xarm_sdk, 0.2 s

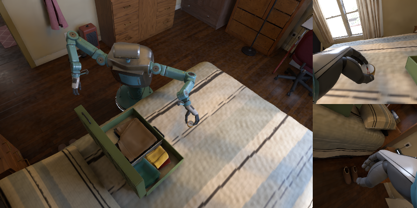R 471 -375 90, -6 0 -100, 100 0 -6, 36, tips 15 21 124, 21 72 125, 4 72 125. L 634 590 175, 56 2 -83, -22 -96 -17, 41, tips 15 -18 125, 21 -71 125, 4 -76 126. Base. Camera 1475 387 1409, -61 -5 -79, -18 98 7
right.set_servo_cartesian([471.1, -374.9, 90.3, -176.3, 0.3, 90.2])
right.set_gripper_position(321)
right.move_thumb(14.9, 21.0, 124.0)
right.move_index(20.9, 72.2, 124.9)
right.move_middle(4.2, 72.3, 125.4)
left.set_servo_cartesian([634.5, 589.7, 174.8, -168.5, -32.3, -18.9])
left.set_gripper_position(363)
left.move_thumb(15.2, -17.8, 124.6)
left.move_index(21.1, -71.1, 125.0)
left.move_middle(4.0, -76.5, 125.5)
base.move(0.0, 0.0, 0.0)

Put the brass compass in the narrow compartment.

right.set_servo_cartesian([471.7, -375.6, 89.6, -176.3, 0.2, 90.2])
right.set_gripper_position(326)
right.move_thumb(15.3, 20.1, 124.8)
right.move_index(21.0, 72.3, 124.9)
right.move_middle(4.6, 72.3, 125.4)
left.set_servo_cartesian([635.0, 588.8, 175.3, -168.5, -32.2, -18.9])
left.set_gripper_position(232)
left.move_thumb(15.6, -33.7, 122.1)
left.move_index(20.4, -63.7, 123.5)
left.move_middle(4.8, -66.6, 122.7)
base.move(38.0, -30.2, -0.1)
